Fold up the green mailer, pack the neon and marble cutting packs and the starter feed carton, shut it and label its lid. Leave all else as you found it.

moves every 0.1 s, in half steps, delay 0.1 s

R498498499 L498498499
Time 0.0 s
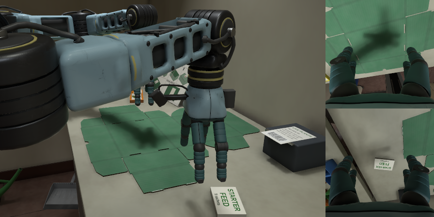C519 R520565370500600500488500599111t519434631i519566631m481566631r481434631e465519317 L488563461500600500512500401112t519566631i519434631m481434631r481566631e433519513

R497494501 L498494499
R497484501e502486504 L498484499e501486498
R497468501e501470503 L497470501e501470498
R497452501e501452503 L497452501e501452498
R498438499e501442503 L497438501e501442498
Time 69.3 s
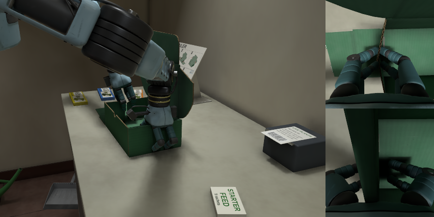C519 R499597439496600498458500591030t519477610i519523609m481523609r481477609e484515371 L472584495525596510539500408000t519505630i519492631m481492629r481508629e422488541

hold
R497512493
hold
hold
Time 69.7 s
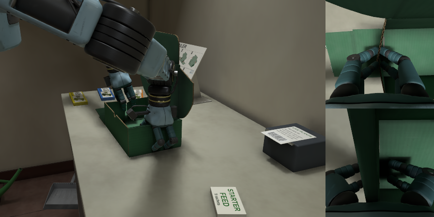C519 R499597438495600497458500591030t519477610i519523609m481523609r481477609e485514371 L473584495525596510539500408000t519505630i519492631m481492629r481508629e422488541

hold
Lt500489494i500515493m500501500r500498499
Lt500506503i500498502m500486505r500513505
Lt500531507i500471506m500467507r500532507
Lt500551504i500457504m500452503r500549503
Lt500548499i500457500m500458499r500542499
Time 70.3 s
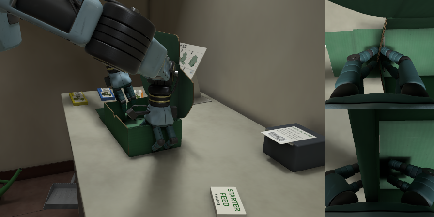C519 R499597438495600497458500591030t519477610i519523609m481523609r481477609e485514371 L472584496524596510539500408013t519514634i519486634m481480634r481519634e422488541

Li500465495m500470495r500531495
Lt500515496i500478495m500484496
Lm500492497
hold
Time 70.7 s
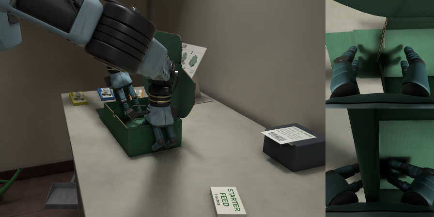C519 R499597438495600497458500591030t519477610i519523609m481523609r481477609e485514371 L473584496524596510539500408107t519562633i519439633m481438633r481563632e422488541

R498510496t500505499i500495500m500495500r500505500 L501496498t500489499i500510499m500510499r500490499
R498506496 L499490497
R498504496t500505500i500495500m500495500r500505500 L497482498499498502500m500511500r500489500
R498502496t500505500i500495500m500495500r500505500 L495472497t500490499i500509499m500511499r500489499
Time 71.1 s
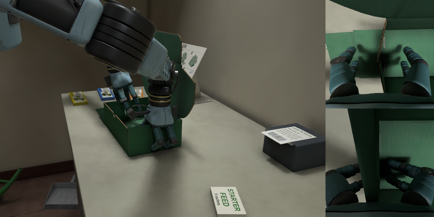C519 R499597438495600497458500591023t519480609i519520609m481520609r481480609e485514371 L473584496524596510539500408097t519556632i519443632m481442632r481558632e422488541

R498504496t500505500i500495500m500495500r500505500 L491464499498496503500t500489498i500510499m500511499r500489499
R498510496t500505500i500495500m500495500r500505500 L488458504495496504500t500488493i500510497m500511494r500489495
R498514496t500499500i500495500m500495500r500499500 L484460513490496508500t500485485i500511490m500513487r500487487
Ri500495500m500495500 L481468524485498512500t500485484i500516484m500516483r500483483
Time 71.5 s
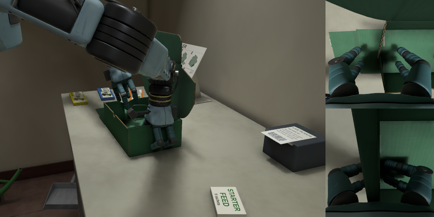C519 R499597438494600497458500591013t519485609i519514609m481514609r481485609e485514371 L472578496523597509540499409073t519543629i519454631m481455630r481545630e420485543

Ri500495500m500495500 L481482535481498514500t499488487i500515484m500514485r500486485
Ri500495501m500495501 L481494543478500514500t500491491i500512487m500510489r500490489
Ri500495500m500495500 L479504549477500513500t500497497i500508491m500508493r500493493
Ri500499500m500499500r500501500 L477508552477502513500t500498498i500502496m500502497r500498497
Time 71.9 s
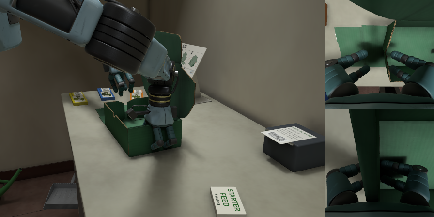C519 R499597438495600497458500591009t519483609i519509609m481509609r481483609e484514371 L468574501516599500542493409039t519526611i519471614m481472613r481528613e412483548

Rt500506496i500494494m500494494r500509494 L475514555480502511500t500498499i500502497m500503498r500498498e443518524
Rt500511492i500487488m500487488r500517488 L476516556484502509500t500499499i500502499m500501499e444522518
Rt500514489i500483483m500483483r500520483 L473518557488500507500t500495497i500508496m500507496r500493496e451514515
R498512496r500518484 L473518557494500505500t500498499i500502499m500502499r500498499e459510511
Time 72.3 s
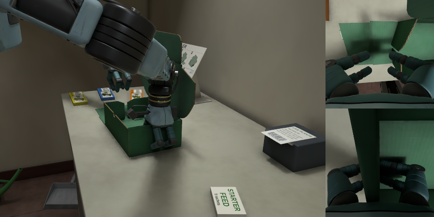C519 R499597438495600497458500591004t519485608i519506608m481505608r481485608e485514371 L464576510510599487541485410032t519524609i519475609m481476609r481524609e402486552

Rt500512491i500485485m500485485 L473520557t500500501i500500501m500500501r500500501
L475520555499500502500
L476520554i500499501m500498501
L476522554r500501500
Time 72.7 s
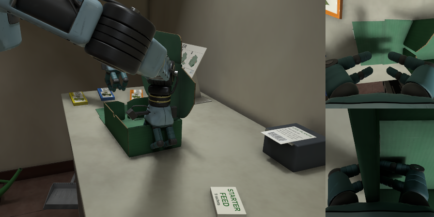C519 R499597438495600497458501591003t519486608i519505608m481505607r481486608e484514371 L460579519508598484542483411029t519522609i519478609m481478609r481522609e395487554

L477528548
L481534538
L486538527
L492536516
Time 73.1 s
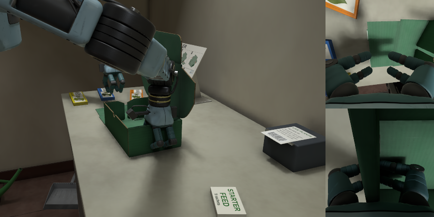C519 R499597438495600497458501591003t519486608i519505608m481505607r481486608e484514371 L456584528507598484542482411029t519523609i519477609m481477609r481523609e390489554

L494532508e504518498
L498524503
L500516500
L501510498
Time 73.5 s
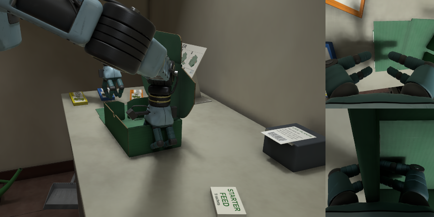C519 R499597438495600497458501591003t519486608i519505608m481505607r481486608e484514371 L455590530507598484542482411029t519523609i519477609m481477609r481523609e390491554

hold
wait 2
L499498497
hold
L501504498
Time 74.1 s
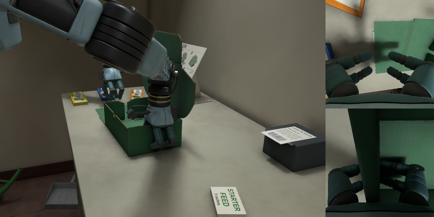C519 R499597438495600497458501591003t519486608i519505608m481505607r481486608e484514371 L455591530507598484542482411029t519523609i519477609m481477609r481523609e391492554

L502516497
L503526495
L504534493
L504534493
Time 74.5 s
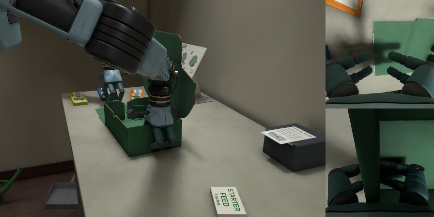C519 R499597438495600497458501591003t519486608i519505608m481505607r481486608e484514371 L455594530507598484542482411029t519523609i519477609m481477609r481523609e392493554

L504530493
L505522489
L510512478
L512500472
